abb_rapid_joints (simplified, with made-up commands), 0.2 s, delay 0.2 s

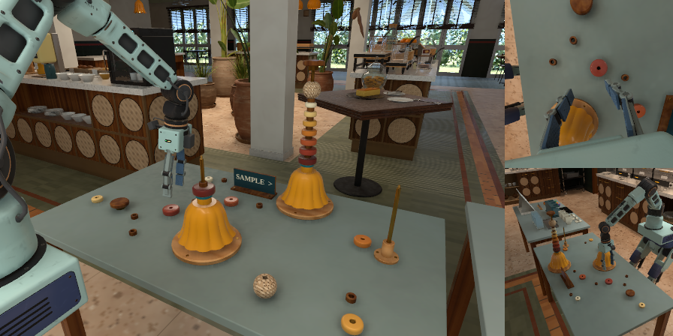R joints -33 47 -32 94 39 53 -125, 541 126 120, -5 12 -99, 95 30 -1, 74. Torso joints 332. Base. Camera -106 -493 524, 81 44 -38, 48 -88 0
MoveAbsJ [-32.7,47.2,-32.2,94.2,39.2,52.7,-125.0], v10, fine, tool0;
g_MoveTo 73.8;
Set_torso [332.0];
Set_base [0.0,0.0,0.0];

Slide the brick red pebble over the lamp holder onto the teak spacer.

MoveAbsJ [-31.9,54.8,-28.5,87.2,43.6,51.0,-122.3], v200, fine, tool0;
g_MoveTo 76.6;
Set_torso [331.1];
Set_base [0.0,0.1,0.0];
